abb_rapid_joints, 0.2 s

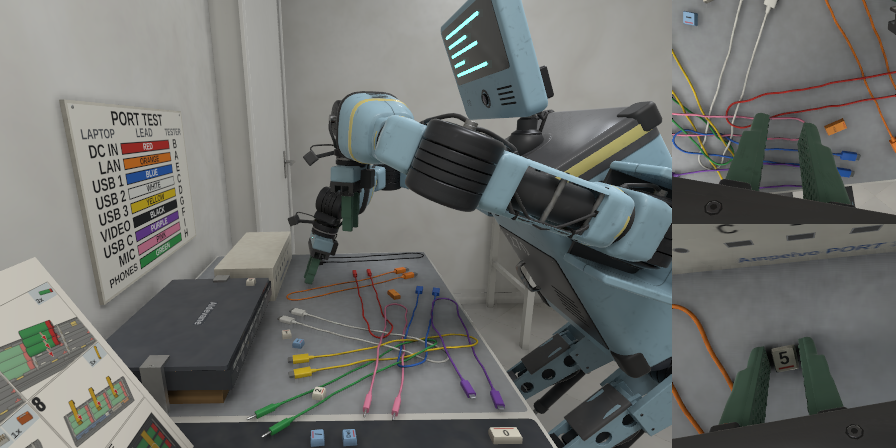R joints 128 31 -100 93 -104 70 -122, 621 -130 16, 33 6 -94, 14 -99 -1, 24. L joints 143 18 -86 88 107 -99 52, 512 48 204, 4 -1 -100, -35 -94 -1, 25. Torso joints 303. Base. Camera 524 805 398, 2 -97 -25, -100 -2 -3
T_ROB_R: MoveAbsJ [127.7,30.6,-99.8,93.1,-103.6,70.4,-122.1], vmax, fine, tool0;
T_ROB_R: g_MoveTo 24.5;
T_ROB_L: MoveAbsJ [143.3,18.2,-86.0,88.3,106.7,-99.3,51.7], vmax, fine, tool0;
T_ROB_L: g_MoveTo 24.7;
Set_torso [303.0];
Set_base [0.0,0.0,0.0];

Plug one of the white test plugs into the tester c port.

T_ROB_R: MoveAbsJ [129.6,30.6,-100.2,93.2,-101.8,70.9,-122.4], vmax, fine, tool0;
T_ROB_L: MoveAbsJ [143.0,18.2,-86.1,88.4,106.6,-99.2,51.7], vmax, fine, tool0;
Set_torso [304.7];
Set_base [-0.2,0.1,0.0];
